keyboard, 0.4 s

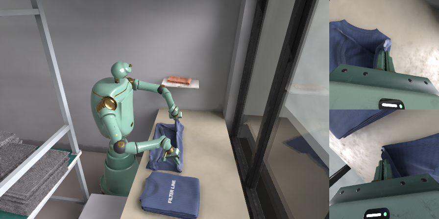R 101 1003 1069, 48 88 -2, -83 46 32, 3. L 123 932 1568, 22 78 58, 97 -15 -17, 2. Base. Camera 1877, 0 47 88, 100 -1 0

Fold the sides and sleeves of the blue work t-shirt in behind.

R> a11 f9 w1 k2 q1 l3 z3 L> a30 f26 w4 e5 l5
